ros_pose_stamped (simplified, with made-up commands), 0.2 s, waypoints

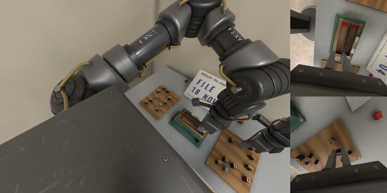R 510 -176 50, 1 0 -100, 97 -24 1, 17. L 387 5 121, 0 0 -100, 100 7 0, 21. Base. Camera 98 55 549, 38 45 -81, 77 -64 0
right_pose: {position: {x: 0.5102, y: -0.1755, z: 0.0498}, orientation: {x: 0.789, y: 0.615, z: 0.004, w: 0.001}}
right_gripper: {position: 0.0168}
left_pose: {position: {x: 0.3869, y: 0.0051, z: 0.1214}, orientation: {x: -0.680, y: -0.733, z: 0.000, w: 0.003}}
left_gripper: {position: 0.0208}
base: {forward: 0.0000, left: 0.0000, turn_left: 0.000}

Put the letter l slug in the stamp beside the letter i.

right_pose: {position: {x: 0.5026, y: -0.1601, z: 0.0856}, orientation: {x: 0.788, y: 0.615, z: 0.004, w: 0.001}}
right_gripper: {position: 0.0000}
left_pose: {position: {x: 0.3811, y: 0.0491, z: 0.1353}, orientation: {x: -0.705, y: -0.709, z: 0.000, w: 0.003}}
